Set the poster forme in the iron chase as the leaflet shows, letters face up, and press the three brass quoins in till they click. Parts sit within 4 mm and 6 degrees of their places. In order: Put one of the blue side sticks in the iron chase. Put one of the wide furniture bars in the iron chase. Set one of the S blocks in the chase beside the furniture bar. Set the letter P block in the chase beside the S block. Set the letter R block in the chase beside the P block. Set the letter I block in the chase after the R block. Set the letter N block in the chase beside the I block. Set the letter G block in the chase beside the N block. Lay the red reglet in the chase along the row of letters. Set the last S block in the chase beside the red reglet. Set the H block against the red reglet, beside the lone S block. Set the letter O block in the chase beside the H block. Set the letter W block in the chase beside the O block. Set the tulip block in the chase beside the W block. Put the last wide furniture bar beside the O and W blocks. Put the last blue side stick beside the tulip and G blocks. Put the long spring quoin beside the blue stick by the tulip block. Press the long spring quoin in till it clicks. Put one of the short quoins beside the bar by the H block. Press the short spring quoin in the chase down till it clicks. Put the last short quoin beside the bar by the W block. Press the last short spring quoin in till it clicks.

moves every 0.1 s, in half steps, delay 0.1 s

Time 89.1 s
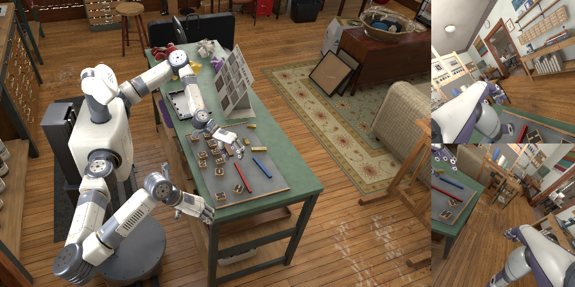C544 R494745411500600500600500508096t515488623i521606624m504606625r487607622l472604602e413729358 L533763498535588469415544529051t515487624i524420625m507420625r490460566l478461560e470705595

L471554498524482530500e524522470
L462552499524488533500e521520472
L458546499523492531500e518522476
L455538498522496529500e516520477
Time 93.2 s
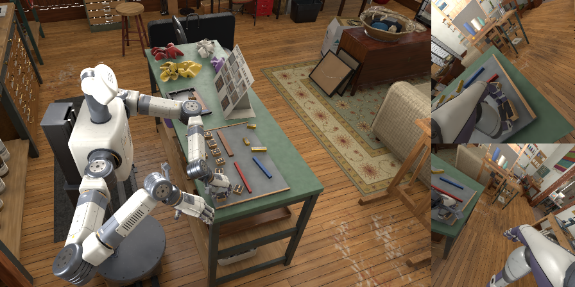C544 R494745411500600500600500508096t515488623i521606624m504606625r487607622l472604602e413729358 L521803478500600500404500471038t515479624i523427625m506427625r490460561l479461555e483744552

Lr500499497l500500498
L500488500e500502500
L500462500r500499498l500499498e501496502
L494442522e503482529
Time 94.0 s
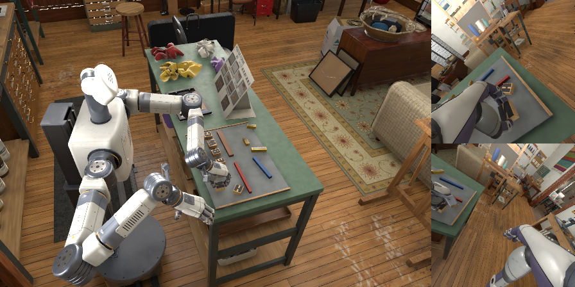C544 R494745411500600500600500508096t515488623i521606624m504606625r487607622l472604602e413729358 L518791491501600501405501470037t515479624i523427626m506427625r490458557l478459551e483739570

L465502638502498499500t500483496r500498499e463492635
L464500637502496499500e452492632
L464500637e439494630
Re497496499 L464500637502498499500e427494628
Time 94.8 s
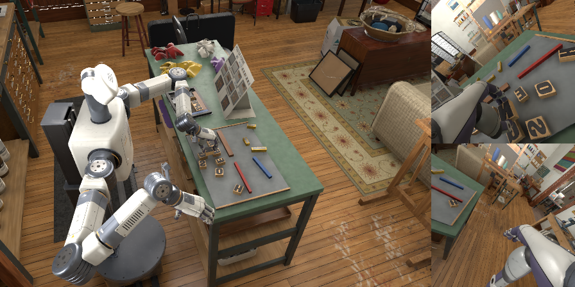C544 R494745411500600500600500508096t515488623i521606624m504606625r487607622l472604602e413729358 L504791546505600501406505467037t514479624i523427626m506427625r490457556l478459551e453738621

L464500637502498499500
L466500636501496497500
L466500636501496497500
L464500637
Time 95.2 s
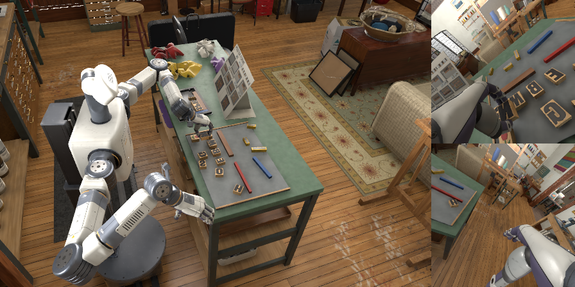C544 R494745411500600500600500508096t515488623i521606624m504606625r487607622l472604602e413729358 L497791574506600502406506465037t514479624i523427626m506427625r490457556l478459551e423736637

L464498637502498496500
L466500636502496496500
L465500638
L466500636501498497500
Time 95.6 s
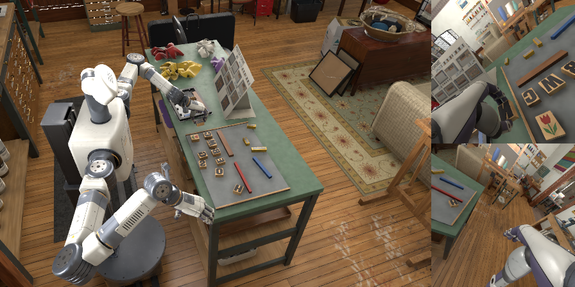C544 R494745411500600500600500508096t515488623i521606624m504606625r487607622l472604602e413729358 L490791601508600503407509464037t514479624i523427626m506427625r490457556l478459551e393732640

L466500636501498497500e394486485
L464498637501496497500e410492481
L466498636501496497500e426494480
L466500636502496496500t502483496l500499500
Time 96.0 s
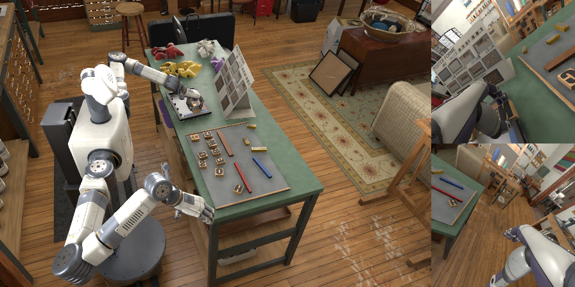C544 R494745411500600500600500508096t515488623i521606624m504606625r487607622l472604602e413729358 L483790629510599503408510462037t514479624i523427626m506427625r490457556l478459551e374730637

L466500636
L466500636501498497500
L465500634501498497500e482494492
L467506623502498496500e491502496
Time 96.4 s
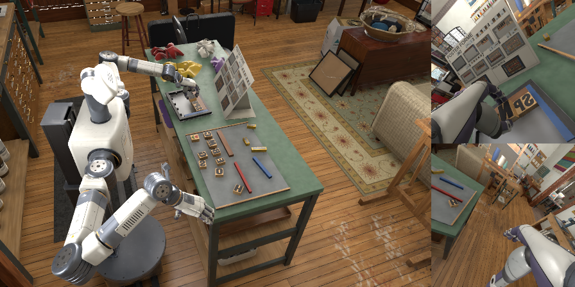C544 R494745411500600500600500508096t515488623i521606624m504606625r487607622l472604602e413729358 L476790656511599504409512461037t514479624i523427626m506427625r490457556l478458551e368728634

L472514607
L481524576502498499500
L490534538
L497530511
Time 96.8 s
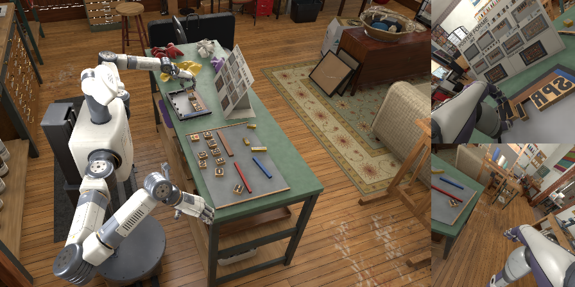C544 R494745411500600500600500508096t515488623i521606624m504606625r487607622l472604602e413730358 L471794675513599505410514460037t514479624i523427626m506427625r490457556l478458551e369728635

L500516500
hold
hold
hold
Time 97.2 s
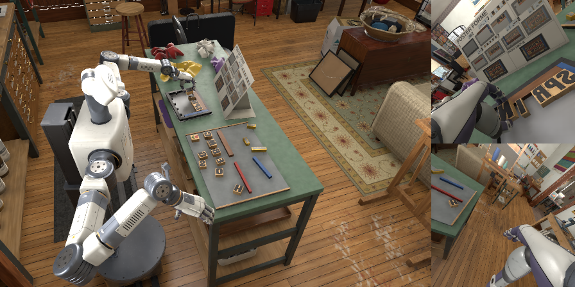C544 R494745411500600500600500508096t515488623i521606624m504606625r487607622l472604602e413730358 L471797676513599505410514460037t514479624i523427626m506427625r490457556l478458551e370728635

L500506500499502498500
L500514500498504497500
L501524502
L503532501
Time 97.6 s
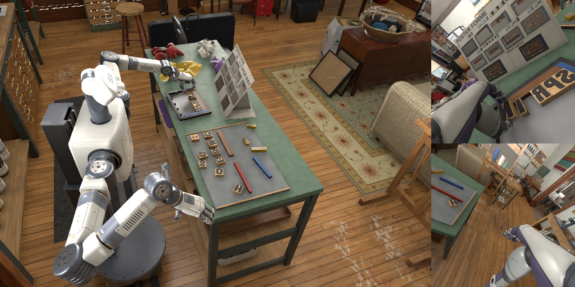C544 R494745411500600500600500508096t515488623i521606624m504606625r487607622l472604602e413730358 L471799676514599504409515461037t514479624i523427626m506427625r490457556l478458551e370729635

L504530495499500498500
L508518486
L511506480
L513500474
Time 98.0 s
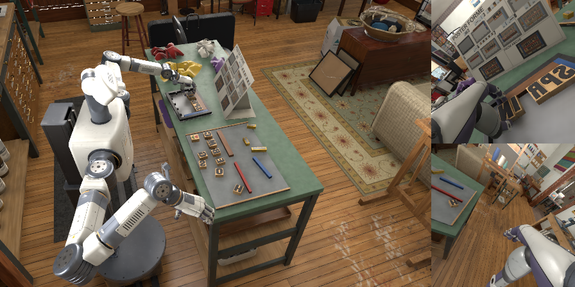C544 R494745411500600500600500508096t515488623i521606624m504606625r487607622l472604602e413730358 L472804674515599504409515461037t514479624i523427626m506427625r490457556l478458551e372729636

L513500474
L514500476
L512500481
L508500486t502487498i499507499m500507498
